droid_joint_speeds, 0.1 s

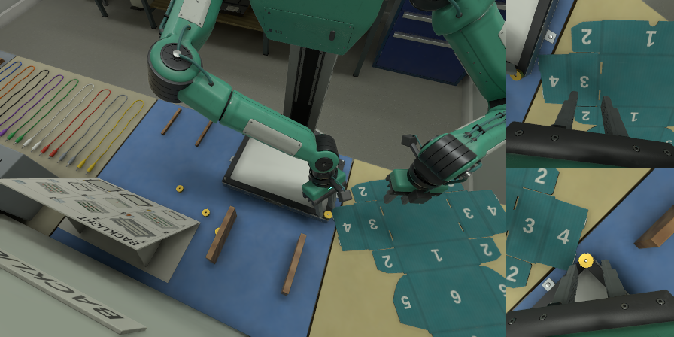R joints 81 -6 -117 88 -119 50 -125, 478 207 843, 22 30 -93, 82 -58 0, 35. L joints 6 55 -15 125 57 -104 57, 414 368 908, 1 -1 -100, -33 94 -1, 35. Torso joints 711. Base. Camera 793 131 1549, -44 -21 -87, -38 93 -3

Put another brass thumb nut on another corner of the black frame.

[0.19, 0.47, 0.00, 0.33, 0.27, 0.09, -0.05, 0.68, 0.43, -0.06, -0.60, -0.09, -0.09, 0.08, 1.60, 0.68, -0.006, 0.000, 0.000, 0.00]
